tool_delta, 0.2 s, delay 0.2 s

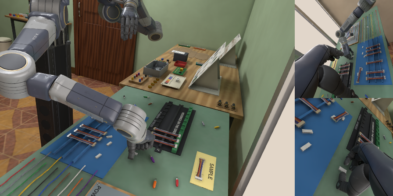R 18 490 558, 1 100 2, 35 -2 94, 9, tips 17 30 107, 18 64 108, 6 43 73, -10 41 65, -22 40 58. L -81 172 933, 1 97 -26, -6 26 96, 96, tips 15 12 123, 21 -106 124, 4 -106 125, -13 -107 122, -28 -104 102. Base. Camera 490, 5 44 90, 99 -12 0

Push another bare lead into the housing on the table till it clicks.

R507499478500500500501t500500500i500500500m500500500r500499501l501500502 L500500500 B500500500
